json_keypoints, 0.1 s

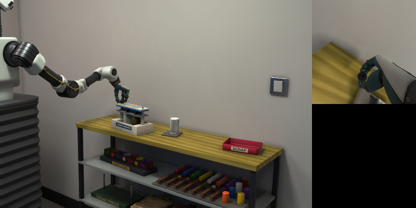R 682 -264 135, 0 0 -100, 98 -21 0, 23, tips 14 26 125, 24 64 126, 6 65 125, -10 43 56, -22 42 51. Base. Camera -1229 -1590 567, 86 48 -19, 49 -87 2
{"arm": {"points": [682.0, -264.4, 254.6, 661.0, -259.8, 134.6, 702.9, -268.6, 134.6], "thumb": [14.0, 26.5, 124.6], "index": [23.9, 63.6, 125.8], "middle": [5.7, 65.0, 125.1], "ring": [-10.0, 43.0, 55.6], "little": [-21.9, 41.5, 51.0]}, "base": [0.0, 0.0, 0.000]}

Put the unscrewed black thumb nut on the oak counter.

{"arm": {"points": [683.1, -263.3, 196.6, 670.1, -257.8, 76.6, 696.0, -268.2, 76.6], "thumb": [15.7, 41.6, 121.1], "index": [22.1, 55.2, 122.8], "middle": [5.5, 58.3, 122.5], "ring": [-10.1, 43.2, 55.2], "little": [-21.2, 40.7, 51.6]}, "base": [-0.2, 0.1, 0.000]}
